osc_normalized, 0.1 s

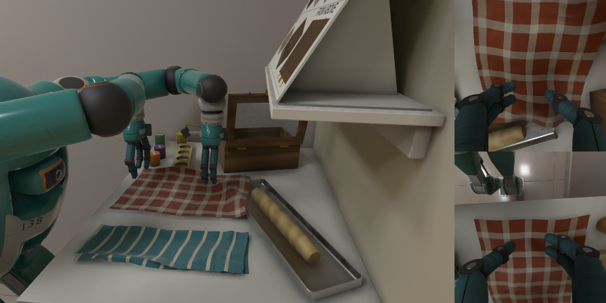R 268 225 886, 1 0 -100, -7 100 0, 46, tips 0 -32 145, 12 31 147, -12 31 147. L 482 229 887, 0 -2 -100, -5 100 -2, 46, tips 0 32 145, 12 -31 147, -12 -31 146. Base. Camera 648 -545 1269, -15 92 -37, 99 17 2

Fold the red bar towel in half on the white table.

[0.017, 0.005, -0.081, 0.008, 0.011, -0.013, 0.26, 0.000, 0.000, 0.000, 0.000, 0.000, 0.000, 0.000, 0.000, 0.000, 0.000, 0.000, 0.000, 0.000, 0.000, 0.000, 0.27, 0.000, 0.000, 0.000, 0.000, 0.000, 0.000, 0.000, 0.000, 0.000, 0.000, 0.000, 0.000]
